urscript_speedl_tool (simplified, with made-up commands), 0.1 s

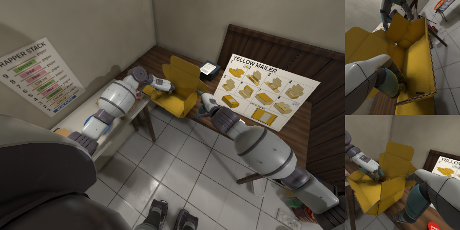R 138 624 454, -28 91 30, 17 -27 95, 72, tips 21 9 153, 31 153 142, 8 50 80. L -36 697 639, 19 90 39, -98 15 12, 0, tips 19 -50 151, 27 -66 153, 6 -69 153. Base. Camera 1521, 0 84 54, 100 0 0

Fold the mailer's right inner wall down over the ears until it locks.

right: speedl(in_tool([-0.040, 0.043, -0.002, 0.07, 0.08, -0.17]), a=5)
right: rq_move(109)
right: set_thumb([0.000, 0.000, 0.000])
right: set_index([0.024, -0.031, 0.017])
right: set_middle([0.000, 0.000, 0.000])
left: speedl(in_tool([-0.004, -0.005, 0.003, -0.08, -0.03, -0.18]), a=5)
left: rq_move(255)
left: set_thumb([0.000, 0.000, 0.000])
left: set_index([0.000, 0.000, 0.000])
left: set_middle([0.000, 0.000, 0.000])
set_base([0.000, 0.000, 0.00])
